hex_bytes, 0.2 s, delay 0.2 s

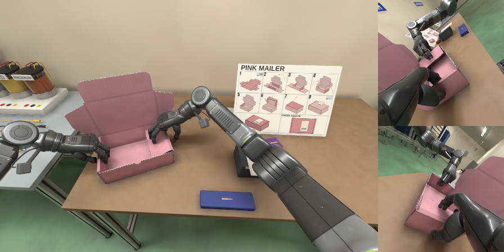R -96 474 418, -26 96 -6, -94 -26 -20, 61, tips 15 9 124, 24 85 125, 7 87 125, -10 40 66, -21 39 59. L -320 493 335, 18 98 8, -93 20 -32, 3, tips 16 -43 123, 25 -62 125, 5 -62 124, -10 -44 57, -22 -41 51. Base. Head 0 42. Camera 543, 0 69 72, 100 0 0

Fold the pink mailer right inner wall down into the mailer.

7FA7DB82084481877E70B80182A8007FC816800800800800800800800800800800800800800800800800FFF800800800800800800800800800800800800800800800800800800800800
